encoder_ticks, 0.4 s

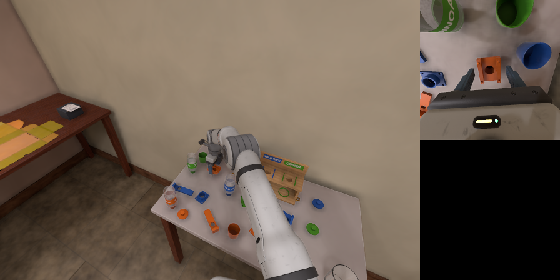R joints -23 73 54 0 53 -46, 714 276 46, 0 -1 -100, 94 -35 0, 72. Torso joints 576. Base. Camera 7 166 856, 75 14 -65, 19 -98 0
1787,2881,2666,2045,2648,1522,72,576,0,0,2048

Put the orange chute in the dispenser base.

1787,2883,2665,2045,2648,1522,29,576,0,0,2048
